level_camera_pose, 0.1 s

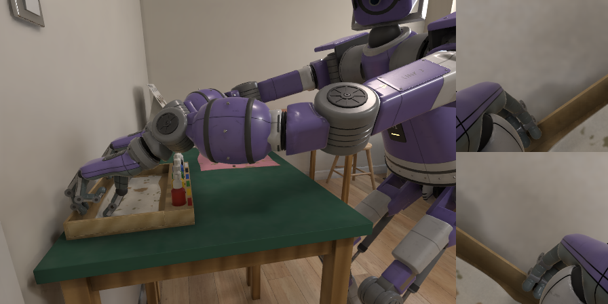R -297 230 633, -34 94 -6, -92 -35 -16, 27, tips 15 26 124, 24 68 126, 6 68 125, -10 40 66. L -264 230 446, -34 94 -6, 92 35 16, 27, tips 15 -26 124, 24 -69 125, 6 -66 124, -10 -40 66. Base. Camera 259, -1 26 96, 100 3 0
R426558408466594494408465484027t500500500i500500500m500500500r500500500 L434557362466594494592535516027t500500500i500500500m500500500r500500500 B500500500

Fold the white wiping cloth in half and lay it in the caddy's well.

R426558408466594494408465484031t499496501i500501499r500501501 L434558362466594494592534516033t500502501m500491503
